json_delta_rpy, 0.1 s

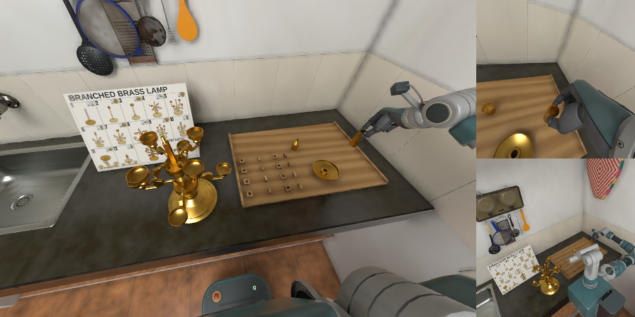R 471 -525 176, 23 26 -94, 77 -64 1, 12, tips 15 27 124, 16 62 125, 7 45 63, -10 41 57, -21 41 52. Base. Head -10 50. Camera 127 -20 544, 63 -11 -77, -18 -98 0

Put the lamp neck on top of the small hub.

{"arm": {"position": {"x": -3.2, "y": 27.0, "z": 10.0}, "grip": 0.00}}
